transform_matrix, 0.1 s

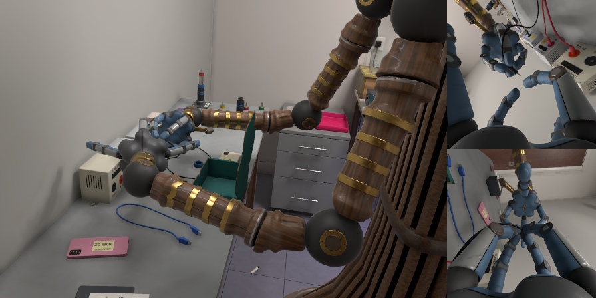R 666 11 994, 9 99 8, 74 -12 67, 10, tips 0 -13 178, 15 1 179, 0 16 179, -14 -1 178. L 696 59 1003, 31 -94 -14, -4 13 -99, 17, tips 0 19 163, 146 0 157, 0 -18 163, -146 0 158. Base. Camera 329 1040 1465, 13 -90 -42, -98 -17 5
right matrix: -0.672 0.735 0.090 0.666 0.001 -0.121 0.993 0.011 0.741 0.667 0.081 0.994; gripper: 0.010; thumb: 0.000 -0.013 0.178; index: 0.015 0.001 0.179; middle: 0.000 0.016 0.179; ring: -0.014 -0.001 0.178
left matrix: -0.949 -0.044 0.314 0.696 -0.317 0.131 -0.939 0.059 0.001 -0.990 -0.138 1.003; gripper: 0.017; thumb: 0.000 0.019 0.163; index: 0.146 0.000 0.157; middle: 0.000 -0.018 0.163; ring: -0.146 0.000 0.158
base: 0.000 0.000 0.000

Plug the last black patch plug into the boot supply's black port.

right matrix: -0.701 0.699 0.144 0.680 0.198 -0.003 0.980 0.021 0.685 0.716 -0.136 0.985; gripper: 0.000; thumb: 0.000 0.006 0.166; index: -0.014 0.000 0.159; middle: 0.000 -0.013 0.159; ring: 0.015 0.000 0.159
left matrix: -0.961 -0.027 0.274 0.693 -0.275 0.148 -0.950 0.097 -0.015 -0.989 -0.149 1.004; gripper: 0.018; middle: 0.000 -0.019 0.163
